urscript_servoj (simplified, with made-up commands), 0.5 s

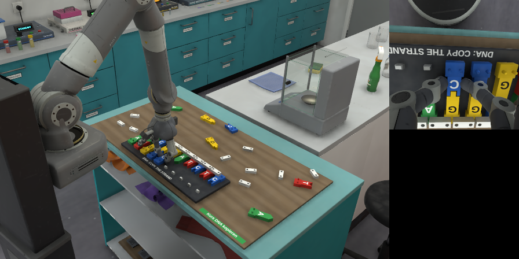R joints 14 39 9 129 -18 13 -76, 455 -21 49, 1 5 -100, 18 98 5, 20, tips 0 -23 176, 30 114 166, 0 21 179, -30 116 164. Torso joints 880. Base. Camera -447 -903 945, 66 53 -53, 63 -78 0
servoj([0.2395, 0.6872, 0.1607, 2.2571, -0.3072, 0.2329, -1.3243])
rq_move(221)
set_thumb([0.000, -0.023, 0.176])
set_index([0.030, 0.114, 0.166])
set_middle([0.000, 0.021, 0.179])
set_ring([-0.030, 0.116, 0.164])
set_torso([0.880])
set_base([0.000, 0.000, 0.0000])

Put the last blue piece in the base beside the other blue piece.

servoj([0.2404, 0.6887, 0.1612, 2.2566, -0.3068, 0.2315, -1.3244])
rq_move(210)
set_thumb([0.000, -0.026, 0.176])
set_index([0.030, 0.113, 0.166])
set_middle([0.000, 0.024, 0.179])
set_ring([-0.030, 0.117, 0.164])
set_base([0.000, 0.000, -0.0002])
